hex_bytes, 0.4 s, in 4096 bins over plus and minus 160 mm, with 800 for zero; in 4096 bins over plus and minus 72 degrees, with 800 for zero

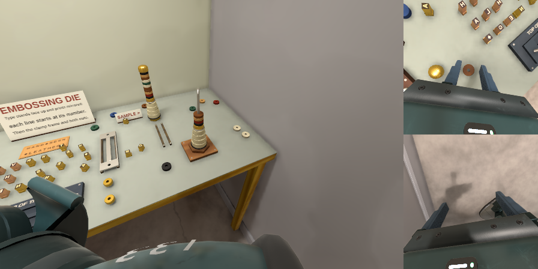R 325 956 -276, -3 98 -19, -83 -13 -54, 110. L -724 407 141, 24 86 44, 88 0 -48, 42. Base. Head 21 42. Camera 1276, 0 67 74, 100 0 0

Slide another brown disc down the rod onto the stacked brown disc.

8008008008008008000007A980D86F8008008009D7800800800800800
